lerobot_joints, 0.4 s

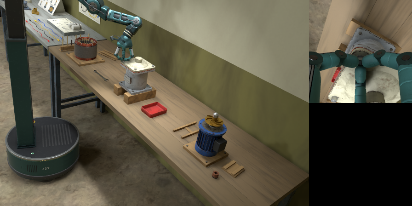R joints 29 51 34 -30 -112 -50, 490 -283 229, 0 0 -100, 96 29 0, 8, tips 0 -12 136, 10 6 136, -11 6 137. Torso joints 834. Base. Camera -3 -1971 986, 35 79 -51, 94 -33 13
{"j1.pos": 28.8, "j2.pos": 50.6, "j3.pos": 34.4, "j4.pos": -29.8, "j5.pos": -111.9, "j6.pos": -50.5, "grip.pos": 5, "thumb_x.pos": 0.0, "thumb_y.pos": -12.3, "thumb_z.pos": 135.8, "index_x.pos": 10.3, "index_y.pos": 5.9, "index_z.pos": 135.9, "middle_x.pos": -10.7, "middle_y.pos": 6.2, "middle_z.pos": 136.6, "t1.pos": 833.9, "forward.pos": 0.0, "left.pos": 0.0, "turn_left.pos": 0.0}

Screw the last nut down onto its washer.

{"j1.pos": 27.1, "j2.pos": 42.1, "j3.pos": 51.3, "j4.pos": -38.5, "j5.pos": -106.0, "j6.pos": -75.5, "grip.pos": 8, "thumb_x.pos": 0.0, "thumb_y.pos": -15.4, "thumb_z.pos": 135.8, "index_x.pos": 12.4, "index_y.pos": 7.0, "index_z.pos": 136.1, "middle_x.pos": -12.7, "middle_y.pos": 7.2, "middle_z.pos": 136.6, "t1.pos": 833.8, "forward.pos": 0.2, "left.pos": 0.0, "turn_left.pos": 0.0}
